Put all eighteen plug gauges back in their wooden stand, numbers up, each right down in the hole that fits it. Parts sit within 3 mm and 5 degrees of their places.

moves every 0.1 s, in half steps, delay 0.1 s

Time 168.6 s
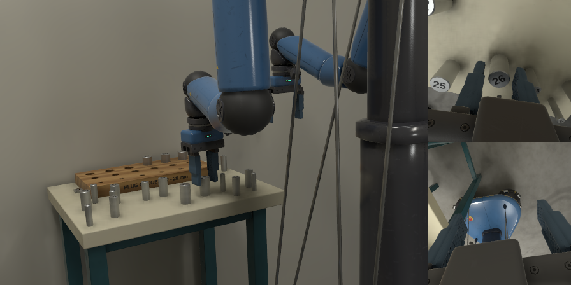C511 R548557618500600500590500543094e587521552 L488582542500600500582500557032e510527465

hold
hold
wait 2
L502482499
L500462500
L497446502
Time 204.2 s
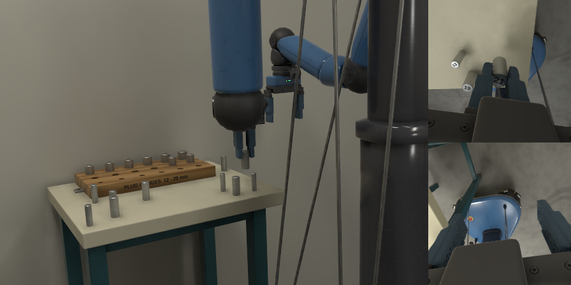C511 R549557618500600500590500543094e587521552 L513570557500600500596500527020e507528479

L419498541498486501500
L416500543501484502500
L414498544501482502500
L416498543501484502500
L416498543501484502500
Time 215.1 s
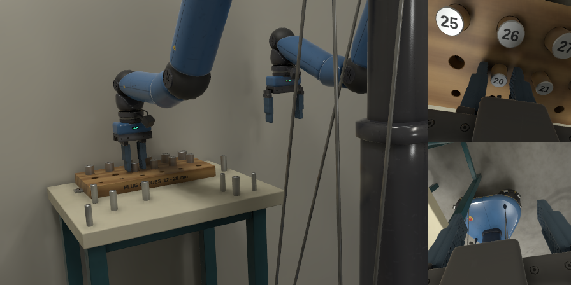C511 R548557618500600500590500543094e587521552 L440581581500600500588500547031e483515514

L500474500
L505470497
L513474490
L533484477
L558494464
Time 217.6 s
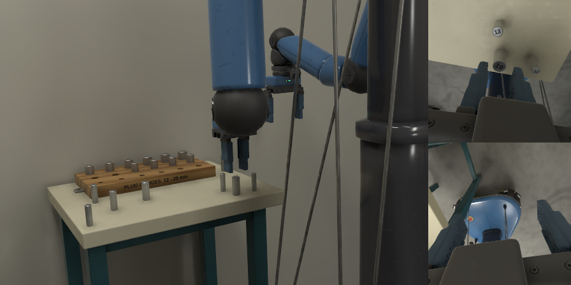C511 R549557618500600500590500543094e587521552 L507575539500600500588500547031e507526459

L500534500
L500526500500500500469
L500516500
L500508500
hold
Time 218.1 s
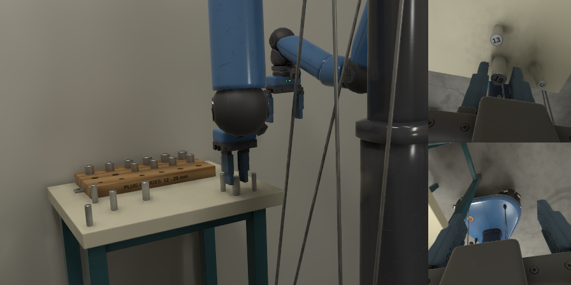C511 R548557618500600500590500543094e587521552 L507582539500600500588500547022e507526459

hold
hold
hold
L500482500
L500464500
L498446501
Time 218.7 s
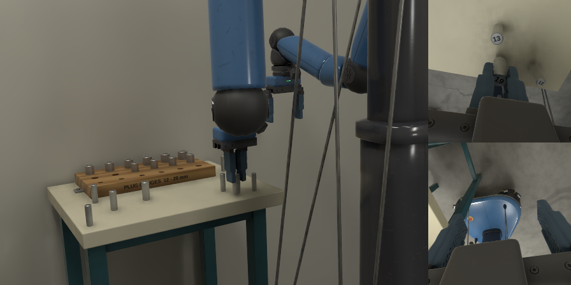C511 R548557618500600500590500543094e587521552 L507579539500600500588500547018e507526459

L494440501
L479454508500498500500
L459476518500496500500
L436492530500492500500
L417498540500488500500
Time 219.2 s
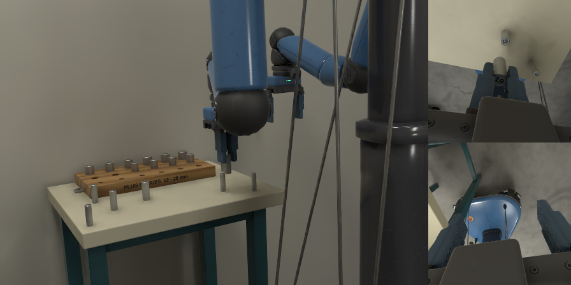C511 R549557618500600500590500543094e587521552 L501569542500600500587500549018e508527463

L406500542498488501500
L403500544498488501500
L401498545501488502500
L403498544501488502500
L403498544501488502500
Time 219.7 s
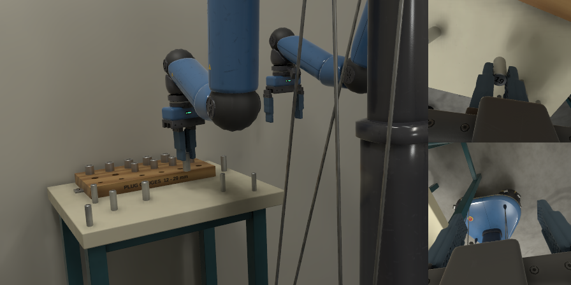C511 R548557618500600500590500543094e587521552 L475569554501600500581499559018e505527480

L403498544501488502500
L403500544499488503500
L404500546499488503500
L404500546501488502500
L405502545501488502500
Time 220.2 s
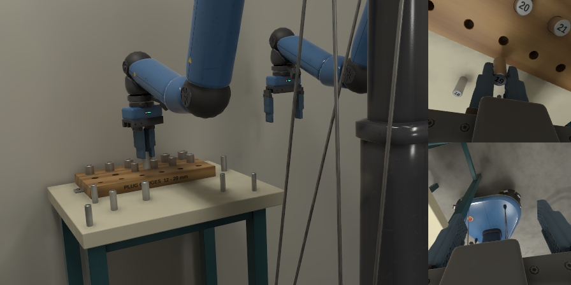C511 R548557618500600500590500543094e587521552 L448569566500600499573500568018e492523498

L412506541501490502500
L423510536501492502500
L449512525500494500500
L475508513
L492504505501498502500
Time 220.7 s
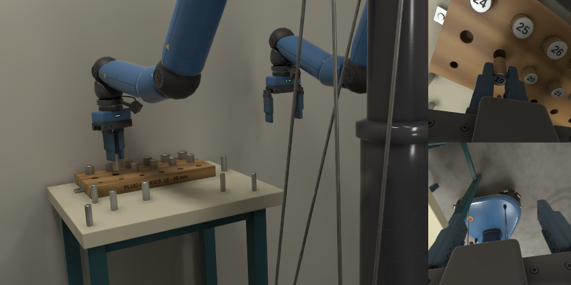C511 R548557618500600500590500543094e587521552 L428572575501600499568500574018e478514512

hold
hold
hold
L501508502
L501520502
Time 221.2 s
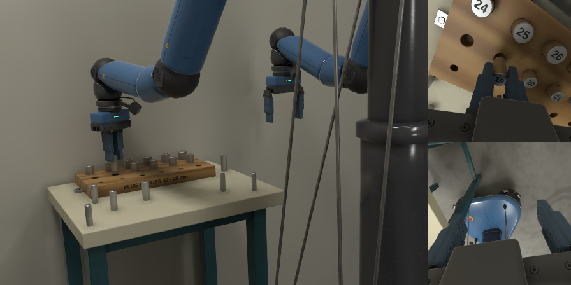C511 R549557618500600500590500543094e587521552 L428572575500600500567500574018e477514512

L500528500
L502530499
L502524499
L500516500500500500512
L500510500
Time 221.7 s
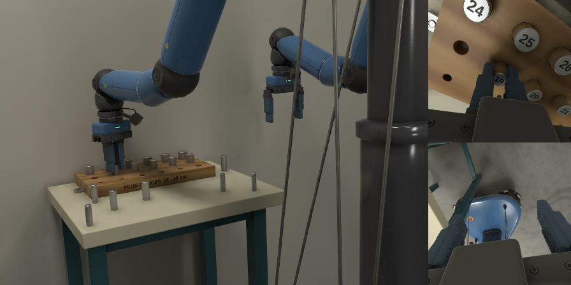C511 R548557618500600500590500543094e587521552 L428580575500600500567500574018e477514513

L500504500
hold
hold
hold
hold
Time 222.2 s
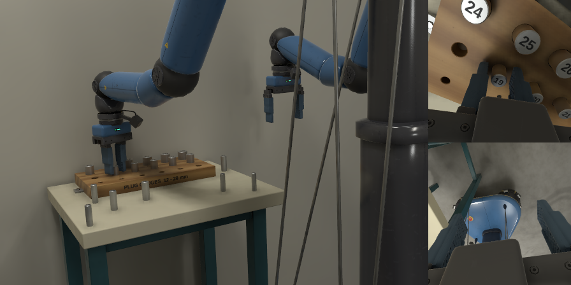C511 R548557618500600500590500543094e587521552 L428581575500600500567500574030e477513513

hold
hold
hold
L500486500
L502470499
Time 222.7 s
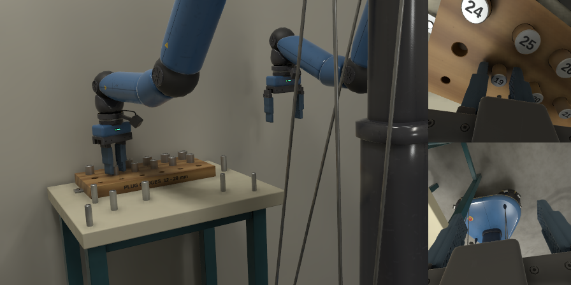C511 R549557618500600500590500543094e587521552 L428580575500600500567500574030e477514513

L507462489500502500500
L517462475500506500500
L531476455500510500500
L542492436500514500500
L551500423500516500500
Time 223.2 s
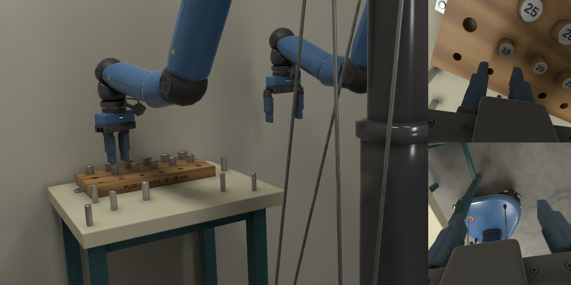C511 R548557618500600500590500543094e587521552 L433572568500600500571500570030e481518507

L555500418500516500500
L555502418499516498500
L554504420499516498500
L548508425500516500500
L542510436500514500500
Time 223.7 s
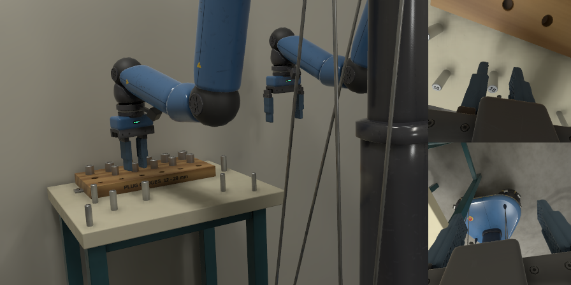C511 R549557618500600500590500543094e587521552 L447572546500600500581500558030e497526487

L530508458499510498500
L515506479
L505504492
hold
L500500500
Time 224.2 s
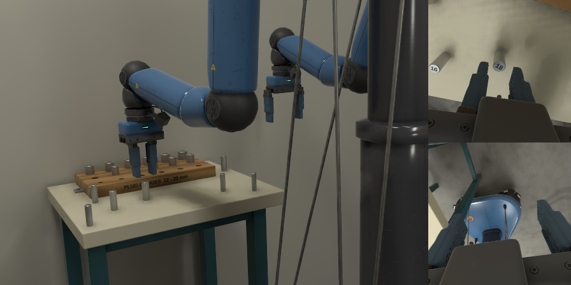C511 R549557618500600500590500543094e587521552 L453574538500600500585499553030e504528478

hold
L502502499
L502518499
L502534499
L500534500
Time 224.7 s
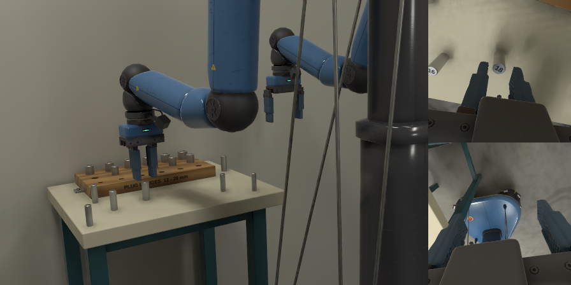C511 R549557618500600500590500543094e587521552 L453577538501600500585499553030e504528478

L500526500499500503470
L500516500
L500508500500500500500
hold
hold
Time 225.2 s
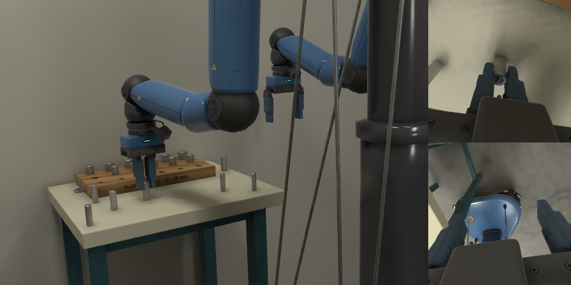C511 R549557618500600500590500543094e587521552 L453582538500600500585500553017e505528477

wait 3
L500482500
L500462500
L492442505
L481432514500496500500
L462446530500490500500
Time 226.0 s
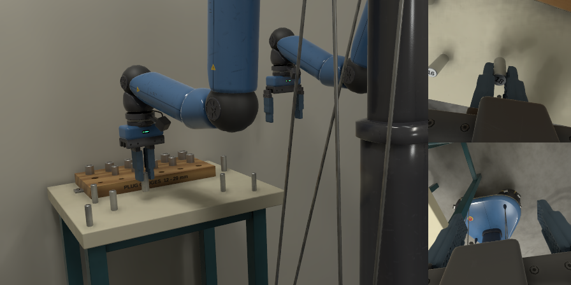C511 R548557618500600500590500543094e587521552 L452575538500600500585500553017e504528478

L448470544500488500500
L437486551500486500500
L434496553500484500500
L435498555500484500500
L437498554500484500500
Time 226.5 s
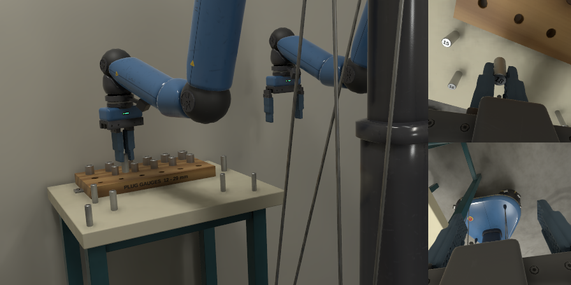C511 R548557618500600500590500543094e587521552 L438567550500600500578500563017e491524493

L436502552501484502500
L436508552501486502500
L441514549501486502500
L448518542501488502500
L468518527501492502500
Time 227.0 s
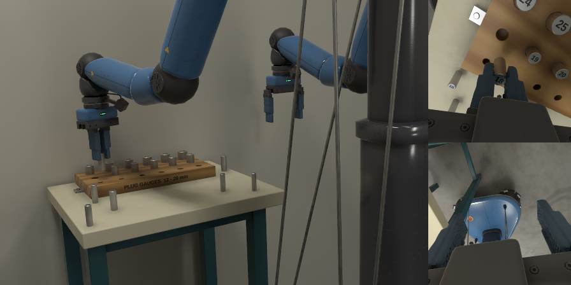C511 R549557618500600500590500543094e587521552 L420569565500600499568500574017e476515508

L484512512
L495506503503498501500
hold
L502498499500500500500
hold
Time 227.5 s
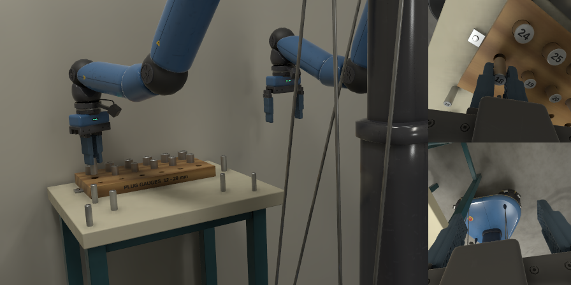C511 R548557618500600500590500543094e587521552 L415572568500600500564500577017e471512511

L501500502
L500510500
L498518501
L500526500
L502530499
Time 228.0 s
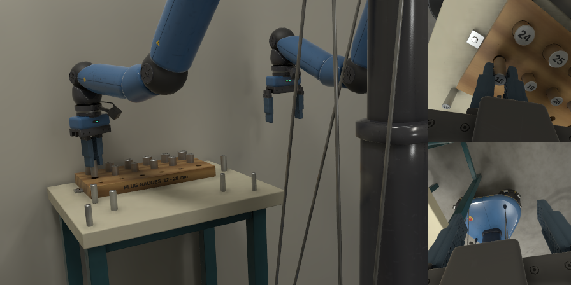C511 R548557618500600500590500543094e587521552 L415574569500600500564500576017e471512512

L502526499
L500518500500500500512
L500510500
L500504500
hold
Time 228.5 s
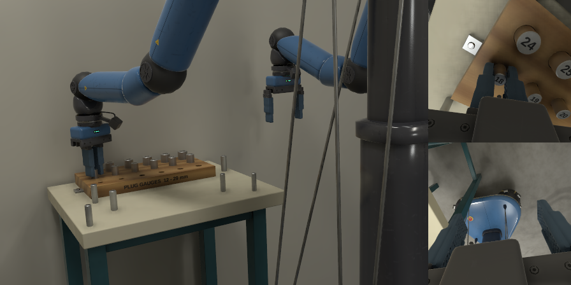C511 R548557618500600500590500543094e587521552 L415580569500600500564500576019e471511512

hold
hold
hold
hold
L502484499
L502470499
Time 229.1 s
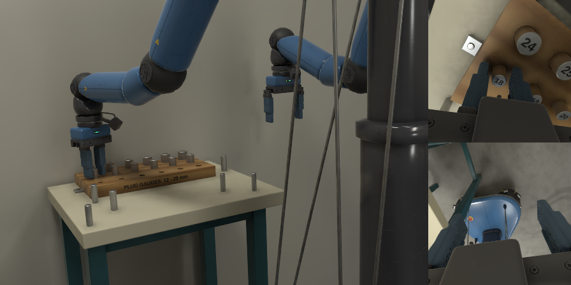C511 R548557618500600500590500543094e587521552 L415580569500600500564500576029e471511512

L506464501
L515464505500502500500
L538476512500504500500
L562490520500506500500
L583498528500508500500
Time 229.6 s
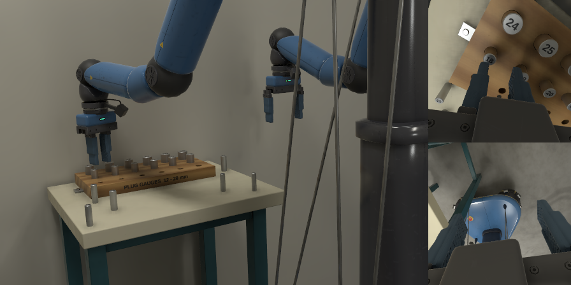C511 R548557618500600500590500543094e587521552 L421572571500600500566500575029e474513511

L595500535500508500500
L599500535499508498500
L601500534499510498500
L599500535500510500500
L601500534500508500500
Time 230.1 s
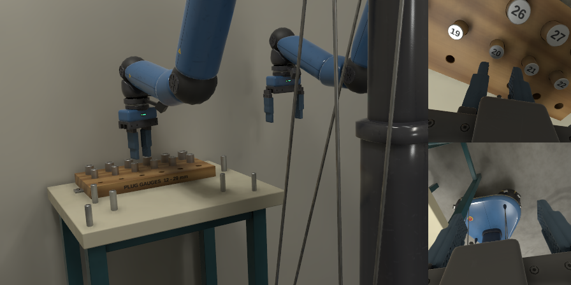C511 R549557618500600500590500543094e587521552 L448572580500600500572501569029e486518511

L599500535501508497500
L599500535501510497500
L601500534500510500500
L601500534500510500500
L599500535502510499500
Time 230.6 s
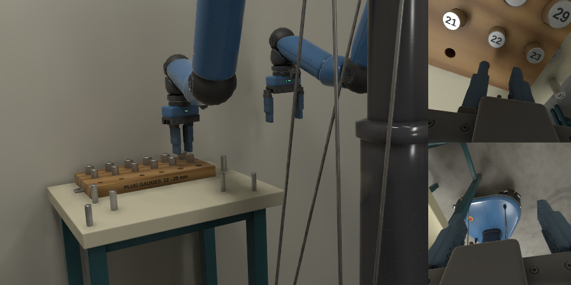C511 R548557618500600500590500543094e587521552 L476572590499600500578501563029e496519512

L598502536501508497500
L590504531499508498500
L578506527500508500500
L553508517
L527506509502502499500
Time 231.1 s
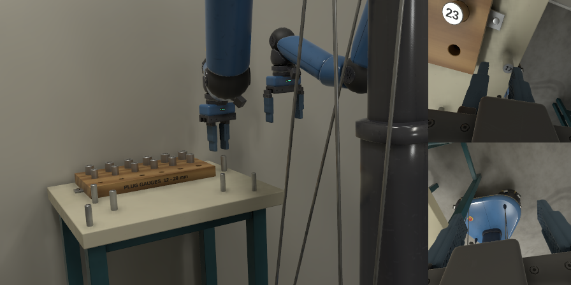C511 R549557618500600500590500543094e587521552 L500574598499600500583501556029e504517518

L509502504
hold
hold
hold
L500518500
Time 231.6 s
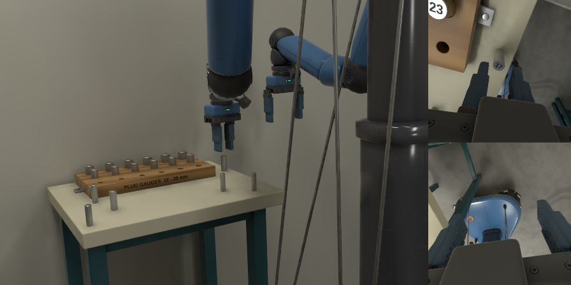C511 R548557618500600500590500543094e587521552 L502574599500600500583500556029e505516519

L497536499
L497536499
L499526498500500500471
L502514499
L500506500
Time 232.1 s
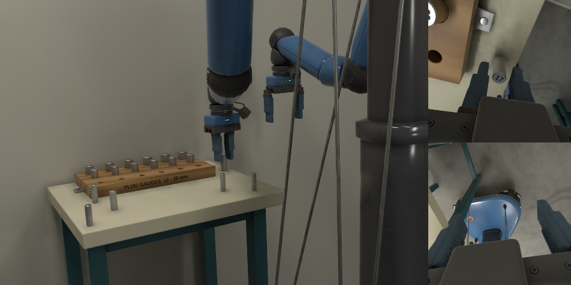C511 R548557618500600500590500543094e587521552 L502582599500600500583500556029e505516519

L500502500
hold
hold
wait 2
L494482494500498500500
L484464489500494500500
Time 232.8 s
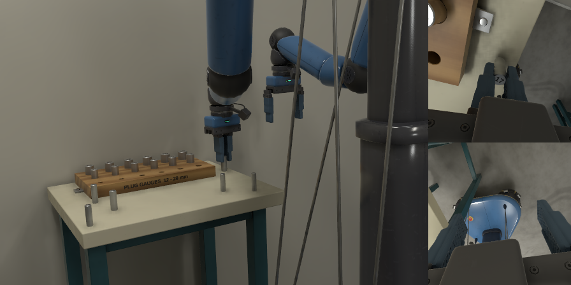C511 R549557618500600500590500543094e587521552 L502582599500600500583500556016e505516519

L464448480500484500500
L445444468499476498500
L435464460499474498500
L436490462498474501500
L455504474498482501500
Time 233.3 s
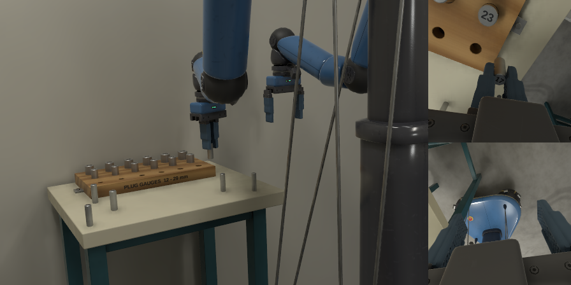C511 R549557618500600500590500543094e587521552 L490571592501600500573499569016e502519513

L478506488500490500500
L492504495
hold
hold
hold
